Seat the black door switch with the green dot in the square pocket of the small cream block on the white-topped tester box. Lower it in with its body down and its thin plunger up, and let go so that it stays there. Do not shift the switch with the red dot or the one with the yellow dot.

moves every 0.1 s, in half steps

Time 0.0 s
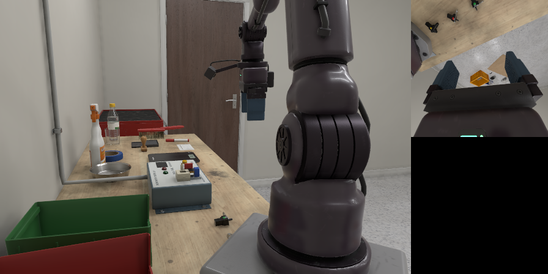C512 R530523428505600505500495600094e533446356

hold
R501510502500502500500
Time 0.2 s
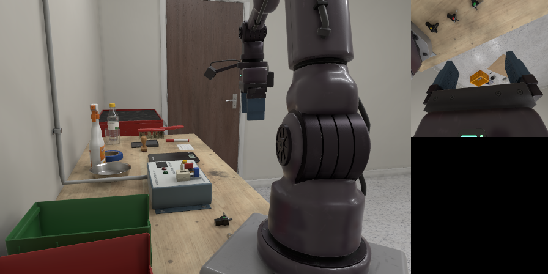C512 R530523428505600505500495600094e533446356

R501526504497506500497
R501540507492518499500
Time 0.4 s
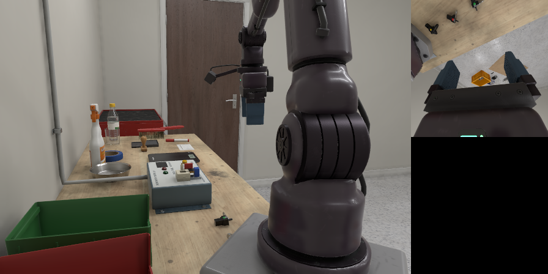C512 R530527429505600503504497600091e533447358

R501548507486532499500
R501552504480544498500
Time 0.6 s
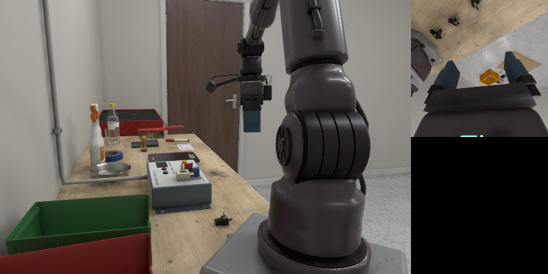C512 R531532429506600496518503598091e533449363

R499552506475554498497
R499552506473560499500
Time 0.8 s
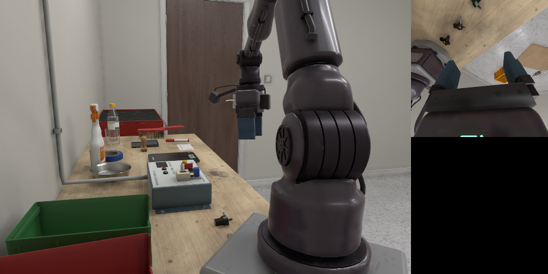C512 R531538430504599484539513591088e532453370

R498552504473560499500
R497550503472560497500
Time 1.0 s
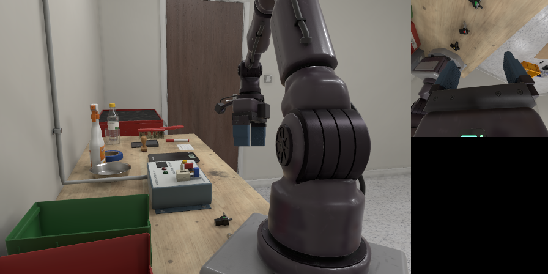C512 R530544430500596473559522578088e531457377

R497548503472560497496
R495546504473562499500
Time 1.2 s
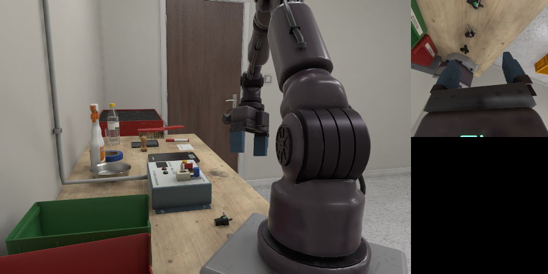C512 R530549431493593464576528559084e531463383

R493544504473562499500
R493544504472560497500
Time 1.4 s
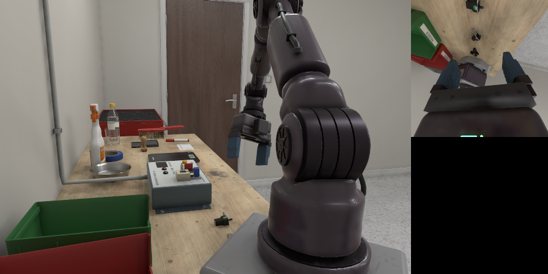C512 R529554431484589456587533536084e532468388

R493542504472560497497
R491540502473560499500
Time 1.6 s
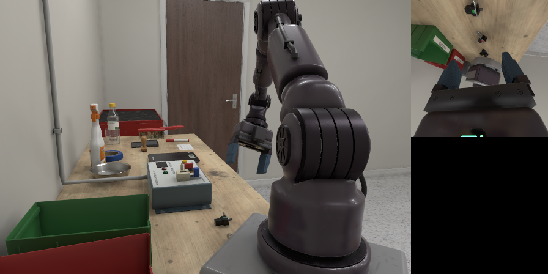C512 R528559431474584452593535511081e533474393

R490538503473560499500e509542526
R489536506473560499500
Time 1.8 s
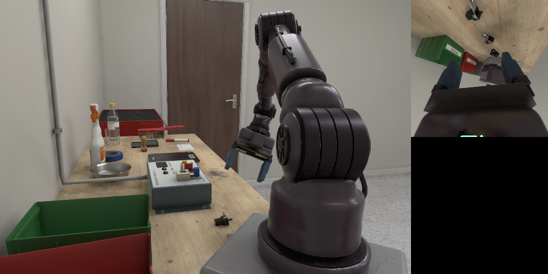C512 R527563432463579450593534485081e535478396

R489536506472560497497
R490536503472562497500
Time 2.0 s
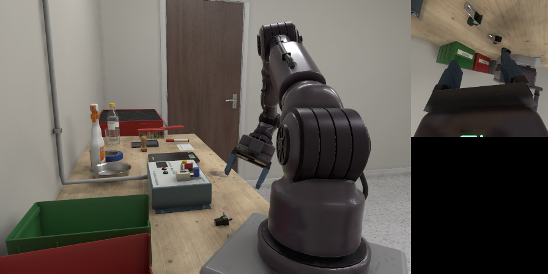C512 R526567433453574452587530460078e536483398

R488534505473562499500
R489532506473560499500
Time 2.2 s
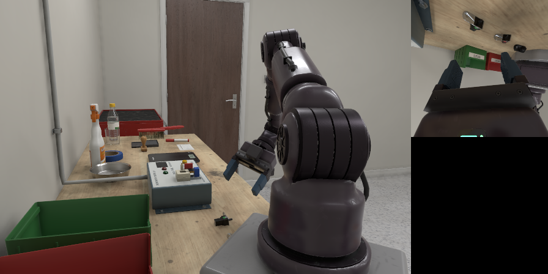C512 R524571433442569457575524438078e538486400

R488530505472560497497
R490528503473560496500
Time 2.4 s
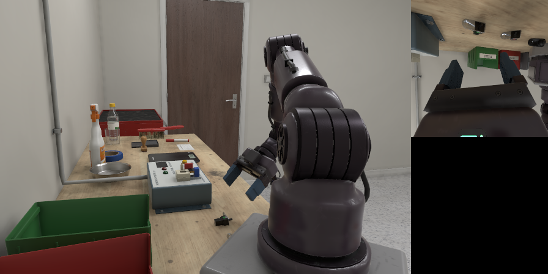C512 R523574434433565464558515420075e540488400

R491528505475556498500
R490526503479548499500
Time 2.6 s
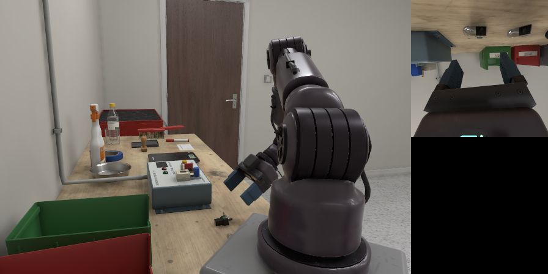C512 R522577434427563472541507409075e542489401

R488526502483540498497e500508503
R490526500489526499500e494510505
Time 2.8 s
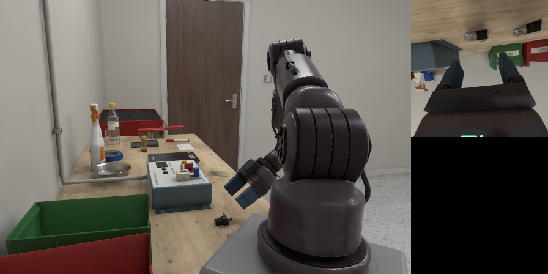C512 R521580434424562479528501404072e542490401

R492522499494510499500
R494514499
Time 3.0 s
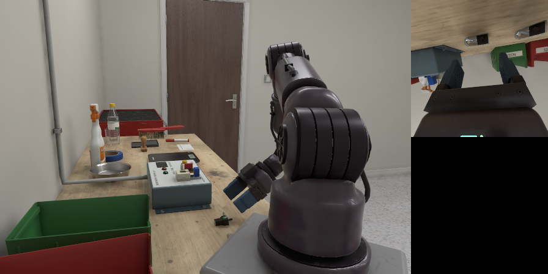C512 R520582434424561480525499403072e541491402

hold
R500502500
hold
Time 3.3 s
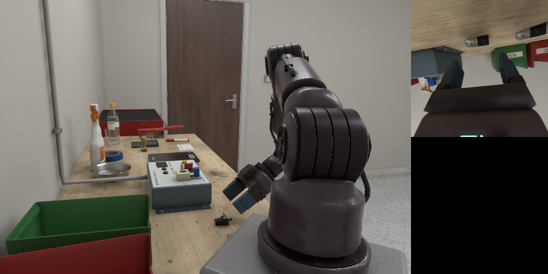C512 R520583434424562480526500403072e541492402

hold
R496504498
R487512497500502500497
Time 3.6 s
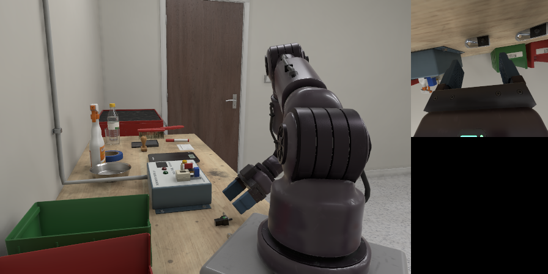C512 R520583434424562480526500403072e541492402

R481520495
R476528493500500500497
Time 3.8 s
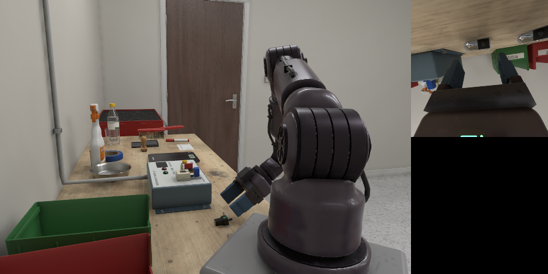C512 R517585434424562480525500403069e541493402

R479528494502500499500
R485524497
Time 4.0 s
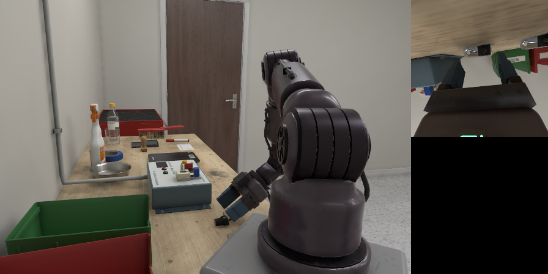C512 R515588433424562480525500403068e540495403

R490520498
R494514499
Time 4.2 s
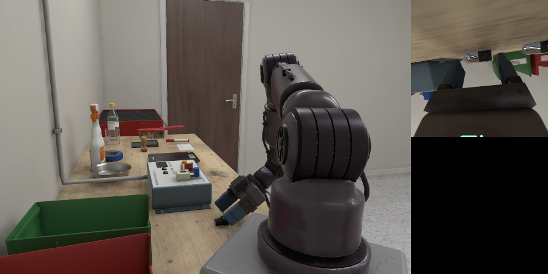C512 R514591433424562480525500403068e539497404

R497508500
hold
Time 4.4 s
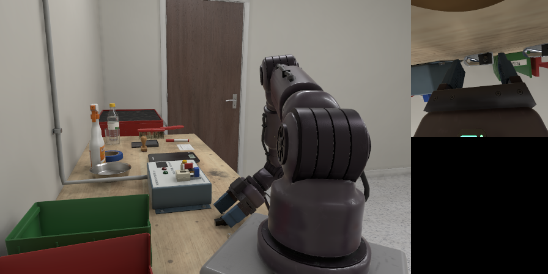C512 R514591433424562480525500403068e539497404

hold
R500500500500500500477
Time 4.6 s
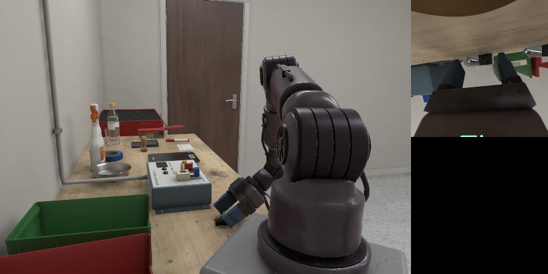C512 R513592433424562481525500403068e539497404

hold
hold
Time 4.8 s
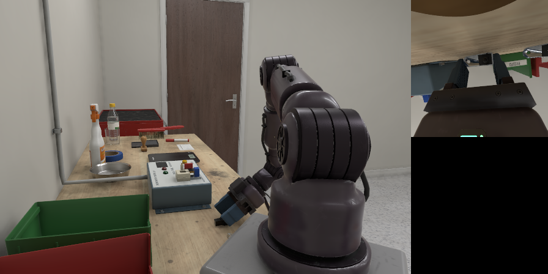C512 R513592433424562481525500403051e539497404

hold
hold
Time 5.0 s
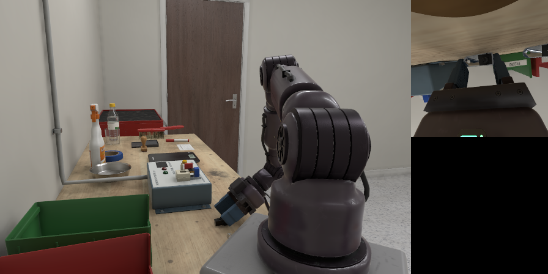C512 R513592433424562481525500403051e539497404

R500490500502498499491
R500476500506496498500
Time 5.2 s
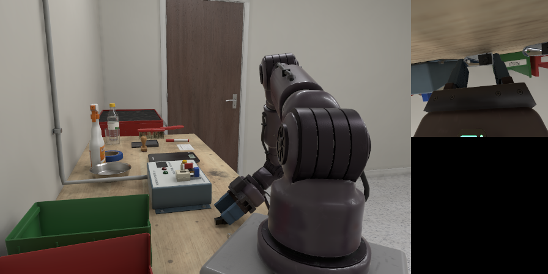C512 R513590433425563481526501403051e539497404

R497466503512490493500
R495460507521482488500
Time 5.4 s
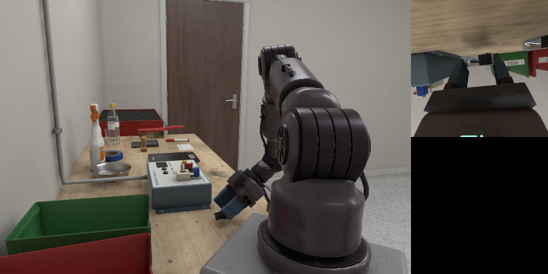C512 R513586433428566481531506405051e538492402

R489456509529474484500
R485452513533468481500
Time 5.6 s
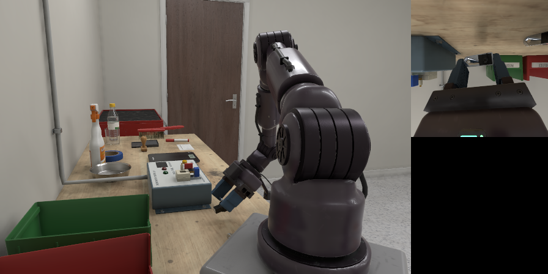C512 R512581434434573482541515410051e535486400

R478452518536464478500
R474454522538464477500
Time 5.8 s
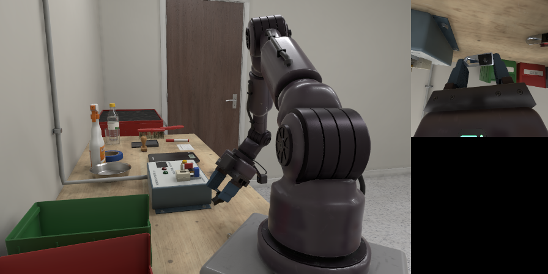C512 R509576436444581485555523420051e531480397

R470458527539466478500
R467462529538466480500
